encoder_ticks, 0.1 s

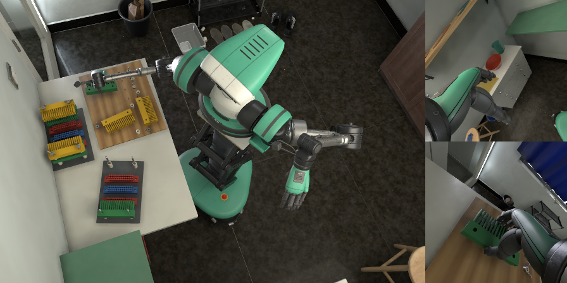R joints -13 37 36 89 2 -97 89, 226 -681 55, 1 0 -100, -54 -84 0, 65, tips 18 7 125, 21 88 125, 4 87 125, -13 87 121, -28 85 109. L joints 93 129 -34 139 109 -98 44, 198 400 482, 1 0 -100, -87 -50 -1, 96, tips 15 12 123, 21 -106 124, 4 -106 125, -13 -107 122, -28 -104 102. Torso joints 333. Base. Camera 727 388 1766, -35 -22 -91, -65 75 7
1906,2469,2457,3065,2069,939,3062,65,18,7,125,21,88,125,4,87,125,-13,87,121,-28,85,109,3101,3519,1664,3634,3286,937,2551,96,15,12,123,21,-106,124,4,-106,125,-13,-107,122,-28,-104,102,333,0,0,2048

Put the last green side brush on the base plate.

1863,2466,2474,3175,2093,916,2999,50,19,64,105,21,54,120,4,68,122,-12,79,121,-27,81,110,3102,3520,1663,3634,3285,937,2550,96,15,12,123,21,-106,124,4,-106,125,-13,-107,122,-28,-104,102,333,0,0,2048
